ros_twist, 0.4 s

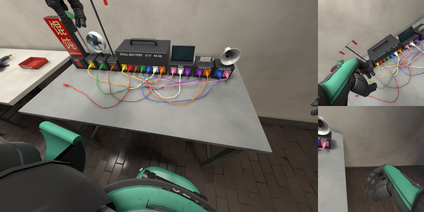R 471 -340 167, 9 6 -99, 87 -49 5, 19, tips 15 30 125, 23 64 125, 6 63 125, -10 40 66, -21 39 60. L 396 389 359, 0 0 -100, -96 -27 0, 19, tips 15 -29 124, 24 -63 125, 6 -64 125, -10 -40 66, -21 -39 59. Base. Head 21 46. Camera 135 26 451, 54 25 -80, 36 -93 -5

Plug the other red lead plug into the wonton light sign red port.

right_twist: {linear: {x: 0.000, y: 0.000, z: 0.000}, angular: {x: 0.00, y: 0.00, z: 0.00}}
right_gripper: {position: 0.019}
right_thumb: {thumb_x: 0.000, thumb_y: 0.000, thumb_z: 0.000}
right_index: {index_x: 0.000, index_y: 0.000, index_z: 0.000}
right_middle: {middle_x: 0.000, middle_y: 0.000, middle_z: 0.000}
right_ring: {ring_x: 0.000, ring_y: 0.000, ring_z: 0.000}
right_little: {little_x: 0.000, little_y: 0.000, little_z: 0.000}
left_twist: {linear: {x: 0.000, y: 0.000, z: 0.000}, angular: {x: 0.00, y: 0.00, z: 0.00}}
left_gripper: {position: 0.019}
left_thumb: {thumb_x: 0.000, thumb_y: 0.000, thumb_z: 0.000}
left_index: {index_x: 0.000, index_y: 0.000, index_z: 0.000}
left_middle: {middle_x: 0.000, middle_y: 0.000, middle_z: 0.000}
left_ring: {ring_x: 0.000, ring_y: 0.000, ring_z: 0.000}
left_little: {little_x: 0.000, little_y: 0.000, little_z: 0.000}
cmd_vel: {linear: {x: -0.025, y: 0.119}, angular: {z: 0.058}}
head: {pan: 0.00, tilt: 0.00}
